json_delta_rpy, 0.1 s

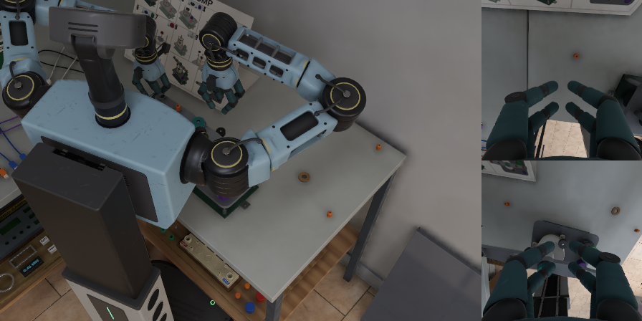R 334 -99 259, 0 0 -100, -8 -100 0, 19, tips 18 -17 131, 19 18 131, -19 18 131, -19 -18 131. L 399 154 125, -1 1 -100, -19 -98 -1, 13, tips 19 16 130, 19 -13 129, -19 -12 129, -19 14 129. Base. Camera -469 -499 1230, 54 24 -81, 40 -92 0

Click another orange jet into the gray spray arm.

{"right": {"position": {"x": 1.7, "y": -6.1, "z": -0.7}, "rotation": {"roll": 0.1, "pitch": 0.5, "yaw": 1.2}}, "left": {"position": {"x": 5.2, "y": -9.3, "z": -15.1}, "rotation": {"roll": -0.1, "pitch": 0.4, "yaw": -1.0}, "grip": 0.19}}
